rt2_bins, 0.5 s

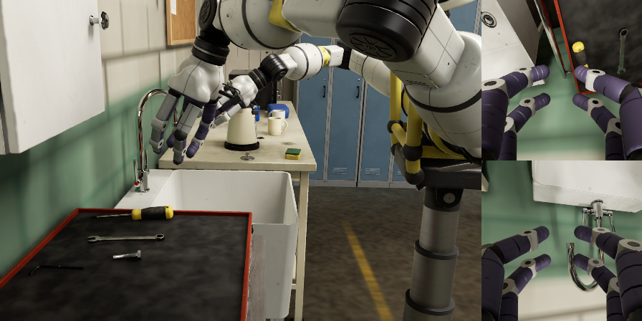R 836 -309 1092, 77 31 -56, -38 93 0, 44, tips 29 -34 235, 29 35 235, -29 34 234, -29 -35 235. L 735 352 1135, 37 -5 -93, 14 99 0, 44, tips 29 35 234, 29 -35 235, -29 -35 234, -29 35 235. Camera 370 1447 1414, 17 -95 -26, -98 -18 1

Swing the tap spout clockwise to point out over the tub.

0 143 149 134 130 120 141 200 128 128 128 128 128 128 128 128 128 128 128 128 128 128 128 128 128 128 201 128 128 128 128 128 128 128 128 128 128 128 128
